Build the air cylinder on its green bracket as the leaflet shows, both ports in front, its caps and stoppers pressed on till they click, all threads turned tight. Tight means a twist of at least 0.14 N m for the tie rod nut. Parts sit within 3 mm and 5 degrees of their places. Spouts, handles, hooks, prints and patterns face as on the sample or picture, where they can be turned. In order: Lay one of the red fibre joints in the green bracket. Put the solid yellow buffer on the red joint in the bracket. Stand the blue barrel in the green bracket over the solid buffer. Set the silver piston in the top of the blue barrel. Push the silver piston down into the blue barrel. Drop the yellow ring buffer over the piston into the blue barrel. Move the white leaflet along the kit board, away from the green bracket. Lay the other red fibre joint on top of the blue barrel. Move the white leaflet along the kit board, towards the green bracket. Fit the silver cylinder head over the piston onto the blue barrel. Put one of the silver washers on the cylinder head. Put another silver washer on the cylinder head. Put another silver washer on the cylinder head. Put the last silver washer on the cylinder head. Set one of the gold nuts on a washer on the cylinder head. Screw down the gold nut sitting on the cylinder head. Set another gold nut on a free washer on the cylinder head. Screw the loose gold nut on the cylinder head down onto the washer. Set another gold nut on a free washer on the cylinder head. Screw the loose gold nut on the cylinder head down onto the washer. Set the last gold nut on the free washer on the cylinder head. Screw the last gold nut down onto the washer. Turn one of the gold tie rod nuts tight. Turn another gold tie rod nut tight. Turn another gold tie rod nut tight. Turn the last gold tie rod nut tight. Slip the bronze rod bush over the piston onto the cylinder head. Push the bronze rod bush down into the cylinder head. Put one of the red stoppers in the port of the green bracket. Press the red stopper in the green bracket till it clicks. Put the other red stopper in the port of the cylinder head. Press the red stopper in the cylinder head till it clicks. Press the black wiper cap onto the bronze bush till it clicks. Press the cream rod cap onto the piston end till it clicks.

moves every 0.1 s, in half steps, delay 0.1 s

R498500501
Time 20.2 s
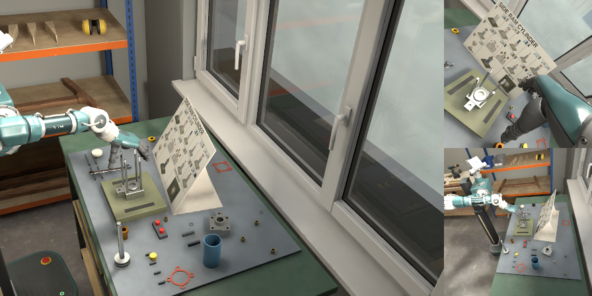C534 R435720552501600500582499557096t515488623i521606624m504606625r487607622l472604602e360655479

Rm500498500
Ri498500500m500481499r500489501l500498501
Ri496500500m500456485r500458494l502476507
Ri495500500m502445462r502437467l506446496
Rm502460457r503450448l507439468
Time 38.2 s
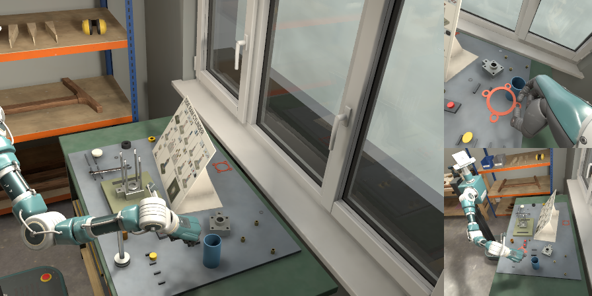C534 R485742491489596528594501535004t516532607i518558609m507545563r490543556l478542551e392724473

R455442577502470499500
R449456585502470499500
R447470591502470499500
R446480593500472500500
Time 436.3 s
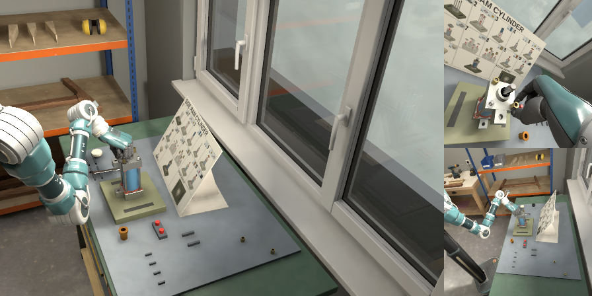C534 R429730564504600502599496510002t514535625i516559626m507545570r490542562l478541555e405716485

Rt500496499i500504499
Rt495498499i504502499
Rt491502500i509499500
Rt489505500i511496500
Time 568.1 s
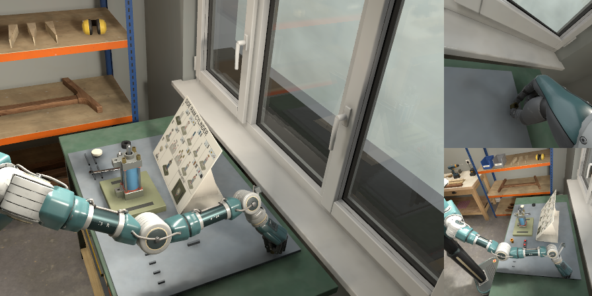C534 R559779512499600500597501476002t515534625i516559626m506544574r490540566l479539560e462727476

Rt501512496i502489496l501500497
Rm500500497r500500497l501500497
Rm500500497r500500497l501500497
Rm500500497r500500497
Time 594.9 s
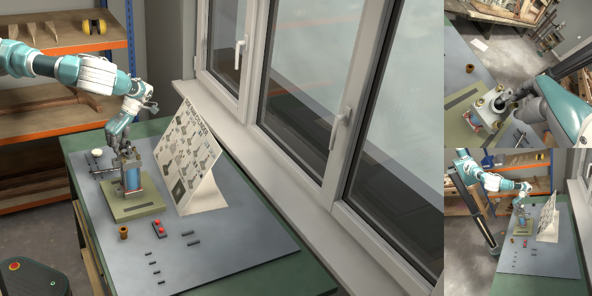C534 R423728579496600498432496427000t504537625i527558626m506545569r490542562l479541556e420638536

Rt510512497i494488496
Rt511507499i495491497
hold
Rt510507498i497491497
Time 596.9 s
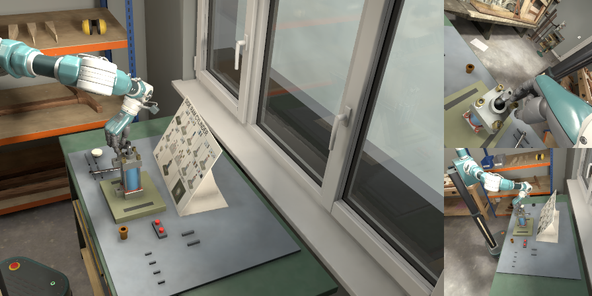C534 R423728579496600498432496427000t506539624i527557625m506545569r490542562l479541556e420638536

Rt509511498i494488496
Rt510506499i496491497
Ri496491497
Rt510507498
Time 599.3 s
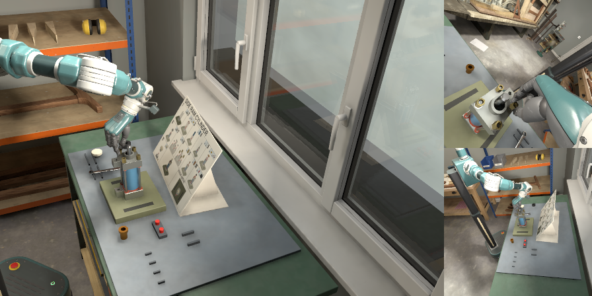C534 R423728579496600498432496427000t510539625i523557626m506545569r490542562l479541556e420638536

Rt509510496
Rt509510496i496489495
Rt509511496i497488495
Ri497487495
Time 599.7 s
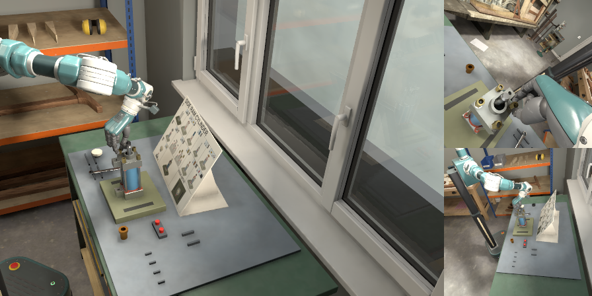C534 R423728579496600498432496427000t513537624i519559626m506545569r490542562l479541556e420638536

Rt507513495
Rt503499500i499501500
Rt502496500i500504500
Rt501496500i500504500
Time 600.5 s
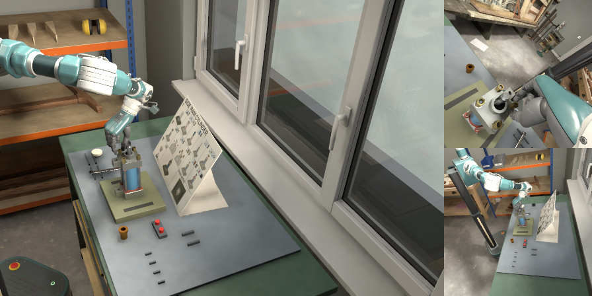C534 R423728579496600498432496427006t510532625i523562626m506545569r490542562l479541556e420638536

Rt496507499i504494499
Rt504510499i498491498
Rt509512498i495488497
Rt511507499i495490497
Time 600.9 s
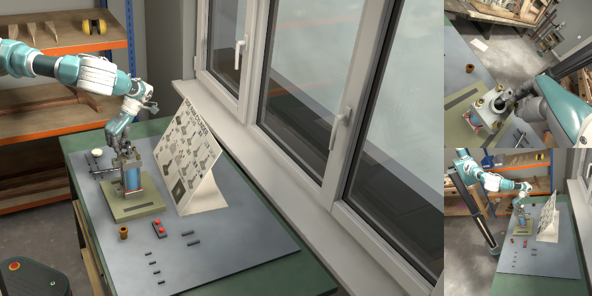C534 R423728579496600498432496427000t507541624i526556625m506545569r490542562l479541556e420638536

hold
Ri496491496
Rt509508497i496491496
Rt509509496i496490495
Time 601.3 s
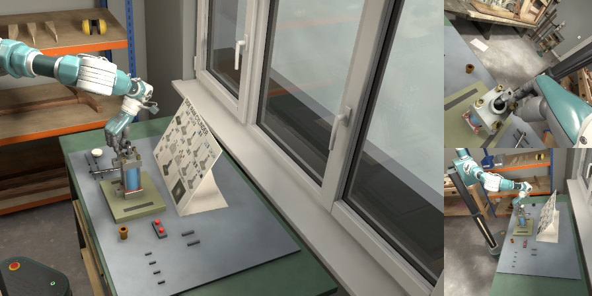C534 R423728579496600498432496427000t510539625i523557626m506545569r490542562l479541556e420638536

Ri496489495
Rt509511496i496488496
Rt509512496i497488496
hold
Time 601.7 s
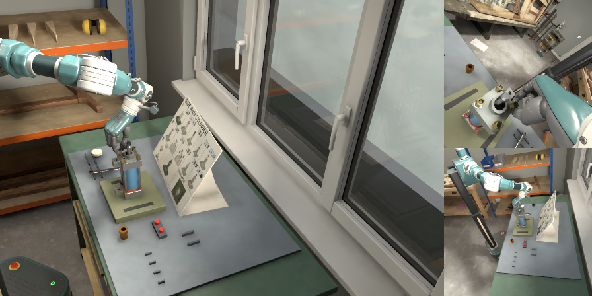C534 R423728579496600498432496427001t514536625i518559626m506545569r490542562l479541556e420638536

Rt503500500i498500500
Rt502497499i499502499
Rt502495499i499504499
Rt500497499i501503499
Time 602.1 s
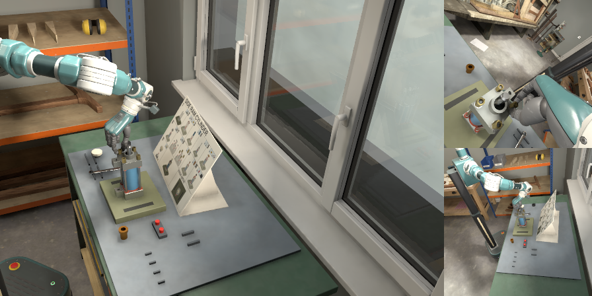C534 R423728579496600498432496427005t517533624i516561625m506545569r490542562l479541556e420638536

Rt494498500i505502500
Rt489502500i509499500
Rt488505500i510495500
Rt493507500i507494500
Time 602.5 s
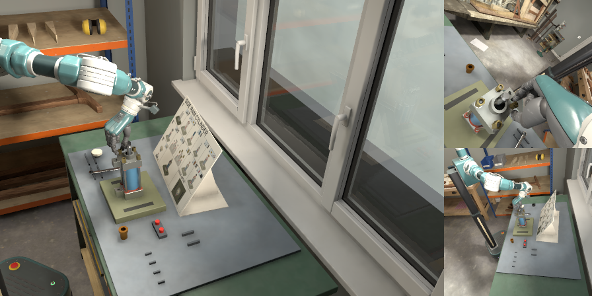C534 R423728579496600498432496427005t507533624i525561625m506545569r490542562l479541556e420638536

Rt501508500i501492499
Rt508511499i496489498
Rt510512498i494488496
Rt510506499i495491497
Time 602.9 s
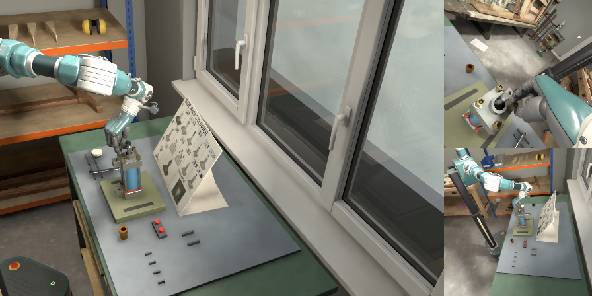C534 R423728579496600498432496427000t508541624i526555626m506545569r490542562l479541556e420638536

hold
Rt509507498
Rt509509497i496490496
Rt509510496
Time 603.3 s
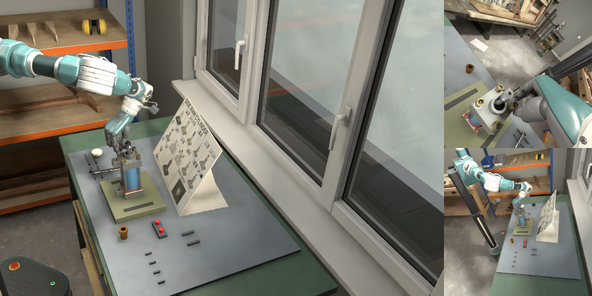C534 R423728579496600498432496427000t510538625i523557626m506545569r490542562l479541556e420638536

R497500499t510510496i496489495
Rt509511496i497488495
Ri497487495
Rt507513495
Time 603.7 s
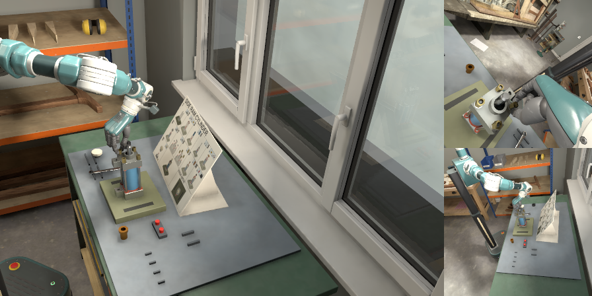C534 R423728579496600498432496427001t514536625i517558626m506545569r490542562l479541556e420638536

Rt503499500i498501500
Rt502496500i500504500
Rt500496500i500505500
Rt496497499i503503499
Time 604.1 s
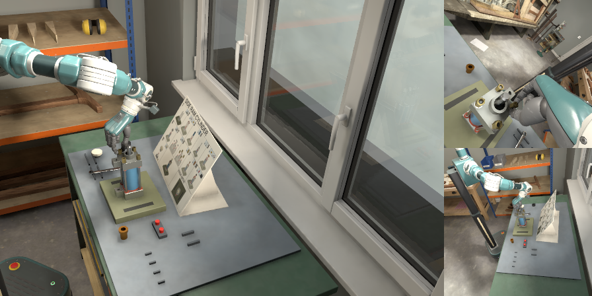C534 R423728579496600498432496427006t517533625i516562626m506545569r490542562l479541556e420638536

Rt491500500i508500500
Rt489504500i511496500
Rt490506500i509495500
Rt498508499i503493499
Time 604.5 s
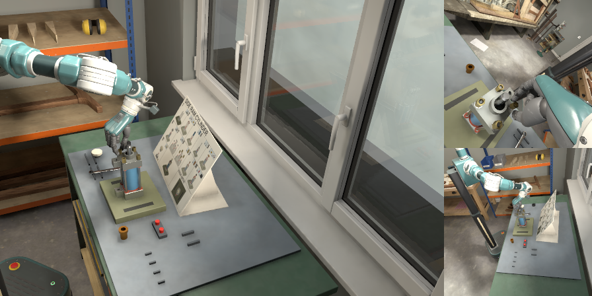C534 R423728579496600498432496427003t505535625i527560626m506545569r490542562l479541556e420638536

Rt505510499i497490498
Rt510512498i494488497
Rt510507499i495491497
hold
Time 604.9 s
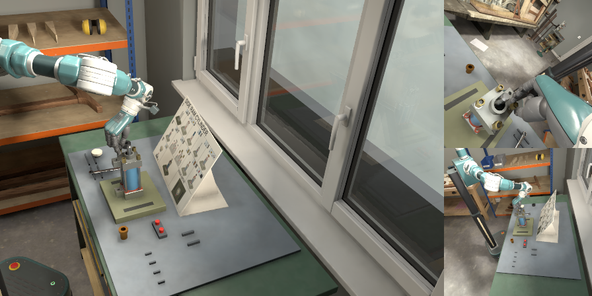C534 R423728579496600498432496427000t508540624i525556626m506545569r490542562l479541556e420638536

Rt509507498i496491496
Rt510508497
Ri496490496
Rt509510496i496489495
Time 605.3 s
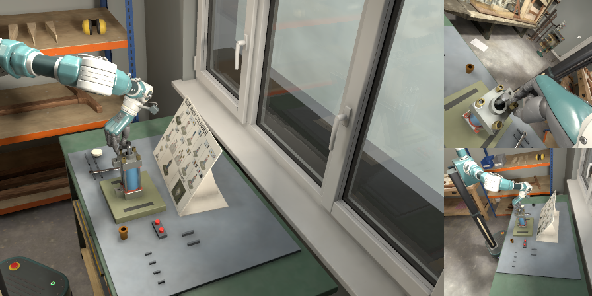C534 R423728579496600498432496427000t511538624i522557626m506545569r490542562l479541556e420638536

Rt509511496
Rt509512495i498488495
hold
Rt503500500i498500500
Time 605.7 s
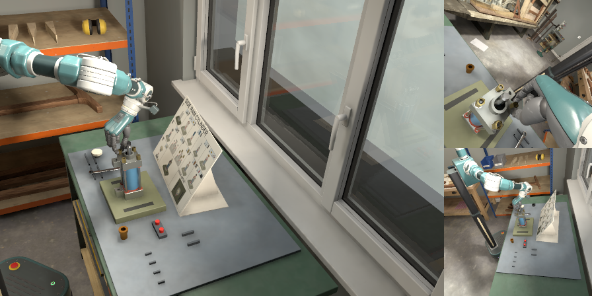C534 R423728579496600498432496427001t516536624i517559625m506545569r490542562l479541556e420638536

Rt502497500i498503500
Rt501496500i498505500
Rt498497500i501503500
Rt493499500i506501500
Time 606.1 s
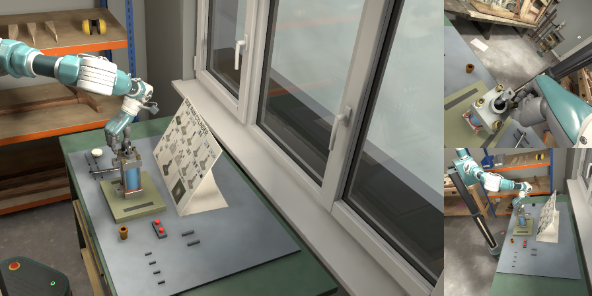C534 R423728579496600498432496427007t517532624i516563626m506545569r490542562l479541556e420638536

Rt489503500i510498500
Rt489505500i510495500
Rt495507500i506494500
Rt502509499i499492498
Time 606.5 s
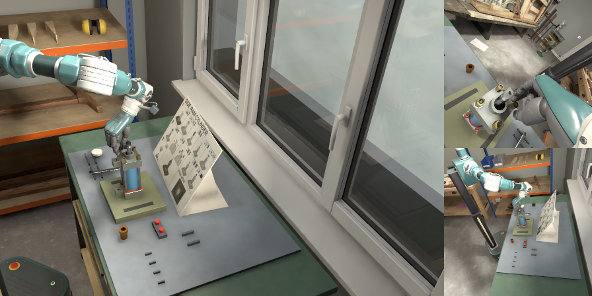C534 R423728579496600498432496427001t505536625i527559626m506545569r490542562l479541556e420638536

Rt508512498i495488497
Rt510511497i495488496
Rt510506499i496491497
hold
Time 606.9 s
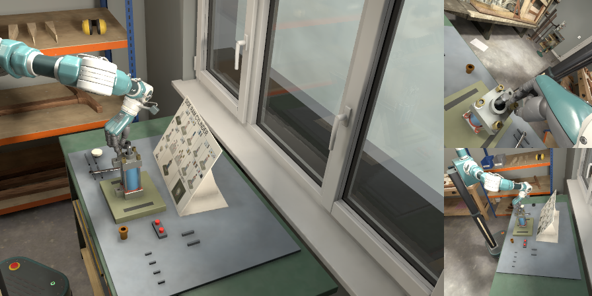C534 R423728579496600498432496427000t508540624i525556626m506545569r490542562l479541556e420638536

Rt510507498i496491496
Rt510509497i496490496
Rt510510496i496489495
R497500499i496489495
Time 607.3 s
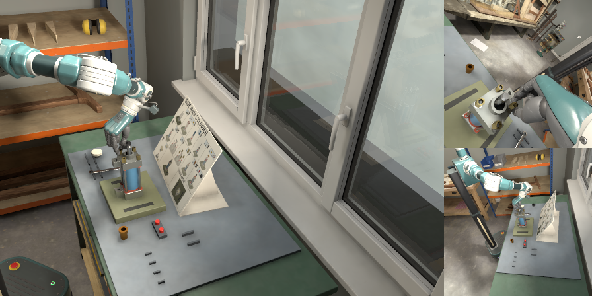C534 R423728579496600498432496427000t511538625i521558626m506545569r490542562l479541556e420638536

Rt509512495i497488495
hold
Ri500487496
Rt502498500i498502500
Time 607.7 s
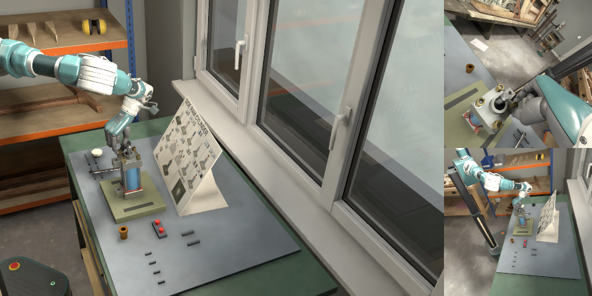C534 R423728579496600498432496427001t515536624i517559626m506545569r490542562l479541556e420638536

Rt502495500i498505500
Rt501496500i500504500
Rt496498500i505502500
Rt490501500i509499500
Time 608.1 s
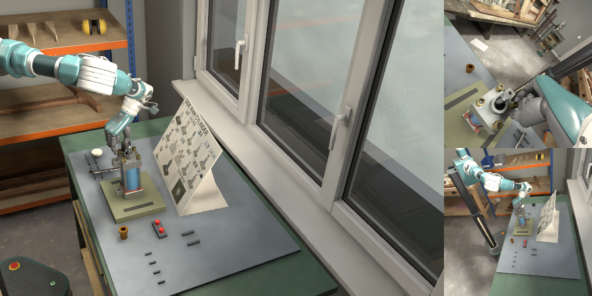C534 R423728579496600498432496427007t516532624i517563626m506545569r490542562l479541556e420638536

Rt488505500i510496500
Rt491506500i507495500
Rt499508499i502493499
Rt506510498i496490497
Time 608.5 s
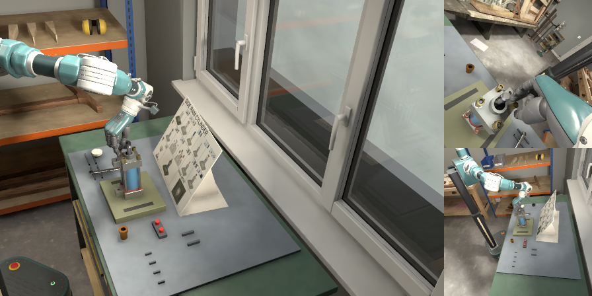C534 R423728579496600498432496427000t505538624i527557626m506545569r490542562l479541556e420638536

Rt510512498i494487496
Rt510507499i495491497
hold
Rt510507498
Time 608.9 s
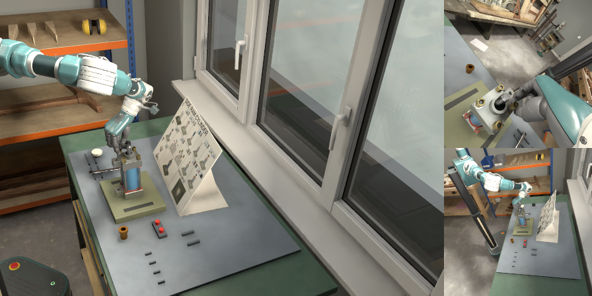C534 R423728579496600498432496427000t509539625i524557626m506545569r490542562l479541556e420638536

Rt510508497i497490496
Rt509509496i496489495
Rt509510496i496489495
Rt509511496i497488495
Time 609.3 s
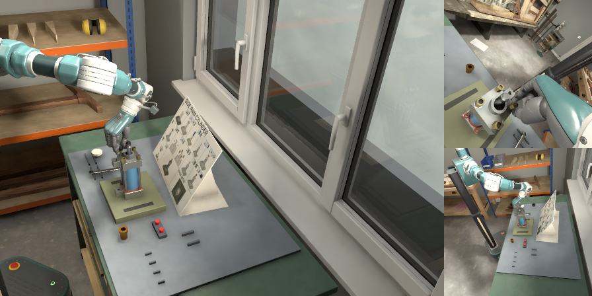C534 R423728579496600498432496427000t512537624i520558626m506545569r490542562l479541556e420638536

Rt508512496i498488496
hold
Rt503499500i498501500
Rt502496500i498504500
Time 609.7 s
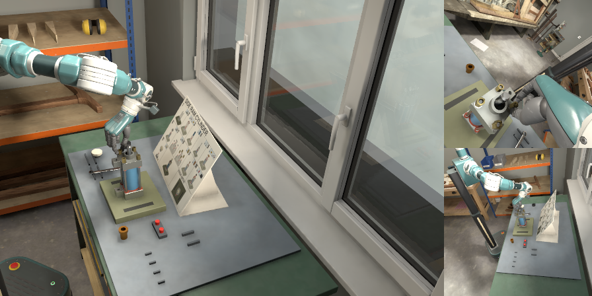C534 R423728579496600498432496427002t516535625i516559626m506545569r490542562l479541556e420638536

Rt502496499i499504499
Rt498497499i502503499
Rt492500500i507501500
Rt489503500i511497500
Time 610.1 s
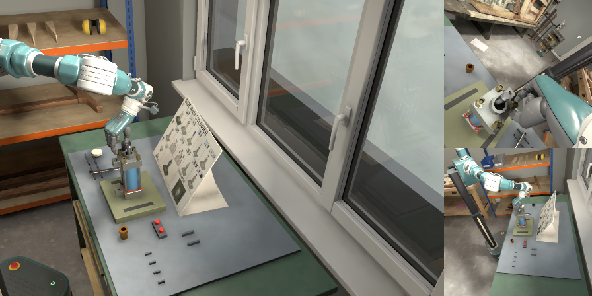C534 R423728579496600498432496427008t514532624i518563625m506545569r490542562l479541556e420638536

Rt490506500i510495500
Rt496507500i504493500
Rt503509499i498491498
Rt509512498i495488497
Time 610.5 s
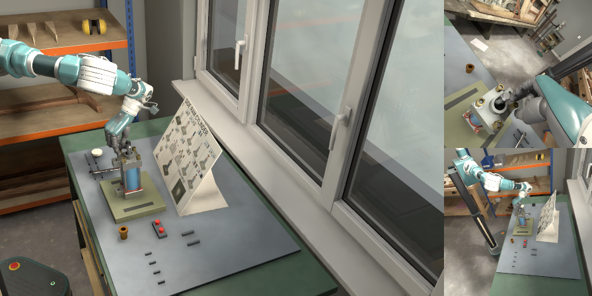C534 R423728579496600498432496427000t506539624i527556625m506545569r490542562l479541556e420638536

Rt511508499i495490497
hold
Ri495491496
Rt509508497
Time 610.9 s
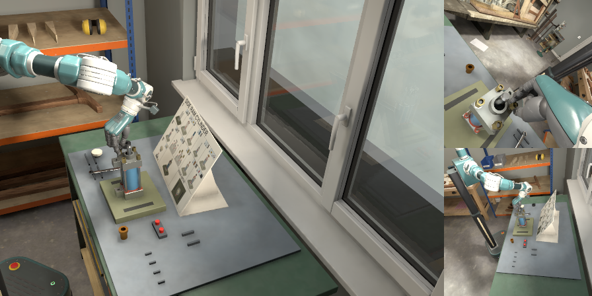C534 R423728579496600498432496427000t509539625i524557626m506545569r490542562l479541556e420638536

Rt509509496i496490495
Rt509510496i496489496
Rt509511496
hold
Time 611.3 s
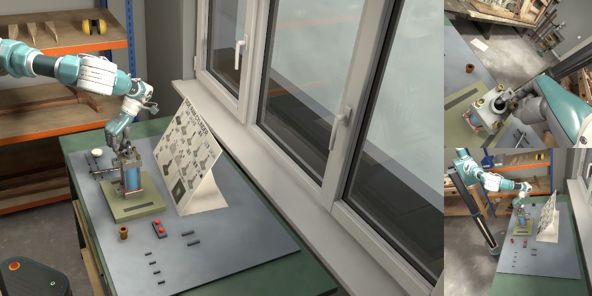C534 R423728579496600498432496427000t513537625i519559626m506545569r490542562l479541556e420638536

Rt507513495i499487495
Rt504500499i498500499
Rt503497500i498502500
Rt502496500i499504500
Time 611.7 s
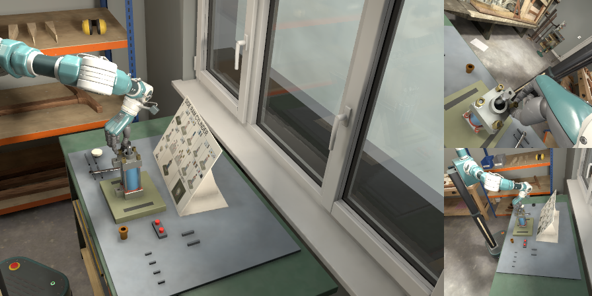C534 R423729579496600498432496427004t517534624i516560626m506545569r490542562l479541556e420638536

Rt499497500i501503500
Rt494499500i505502500
Rt490502500i510499500
Rt489505500i511496500
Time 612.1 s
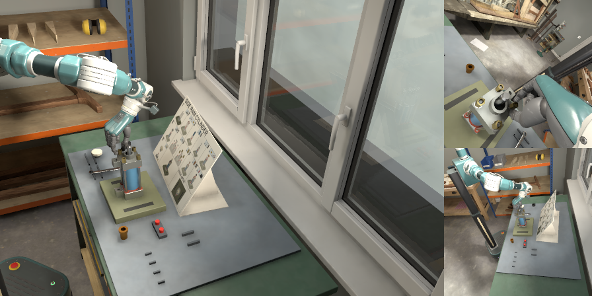C534 R423728579496600498432496427007t511532625i521562626m506545569r490542562l479541556e420638536

Rt493506499i507494499
Rt500508499i500492498
Rt507511498i495489497
Rt510512498i494488496
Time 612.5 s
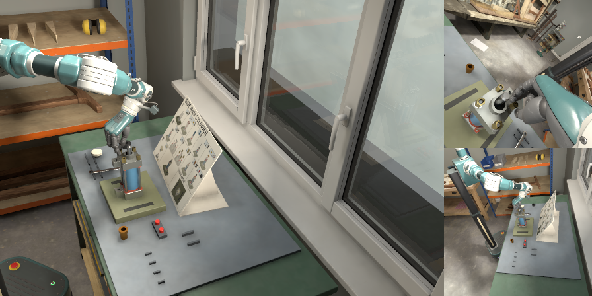C534 R423728579496600498432496427000t507540624i526556625m506545569r490542562l479541556e420638536

Rt510506499i496491497
Rt510506499i496492497
Rt510507498i496491497
hold
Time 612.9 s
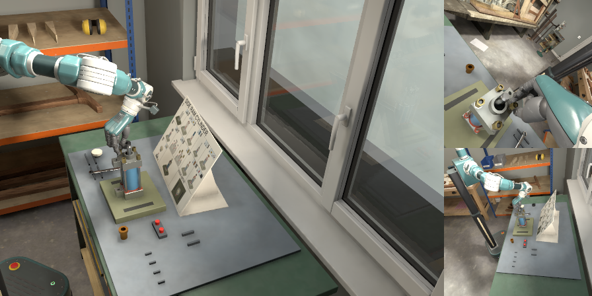C534 R423728579496600498432496427000t510539625i523557626m506545569r490542562l479541556e420638536

Rt509510496i496489495
R497500499t509511496
Ri497488495
Ri498488496
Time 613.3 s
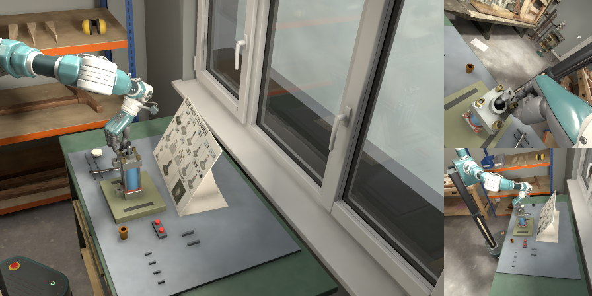C534 R423728579496600498432496427000t513537625i519558626m506545569r490542562l479541556e420638536

Ri499487496
Rt503499500i498501500
Rt503496499i499504499
Rt501495499i499504499
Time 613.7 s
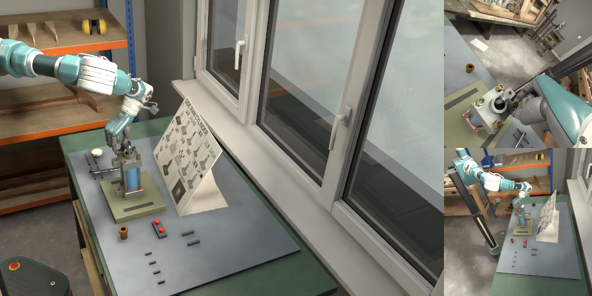C534 R423728579496600498432496427004t516534625i516561626m506545569r490542562l479541556e420638536

Rt497497500i503503500
Rt491500500i508500500
Rt489504500i511496500
Rt490506500i509495500
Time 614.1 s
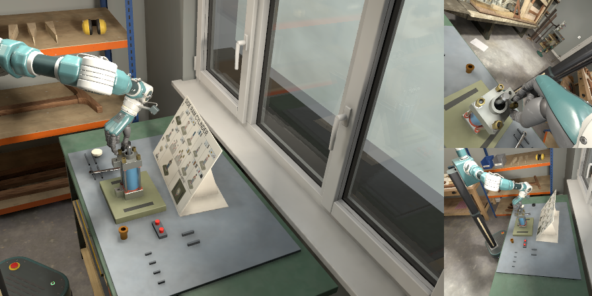C534 R423729579496600498432496427006t509533624i524562625m506545569r490542562l479541556e420638536

Rt497507500i503493500
Rt505510499i497490498
Rt510512498i494487497
Rt511507499i495491497
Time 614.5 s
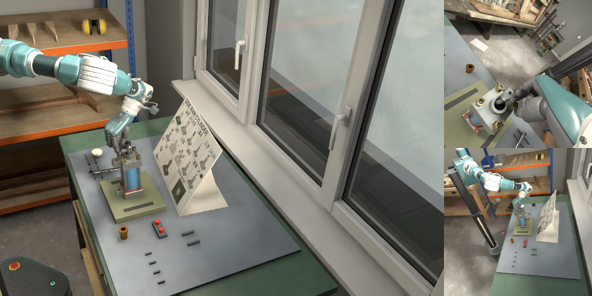C534 R423729579496600498432496427000t507540624i526555626m506545569r490542562l479541556e420638536

hold
Rt510507498i496491496
Rt509508497i496490496
Rt509509496i496490495
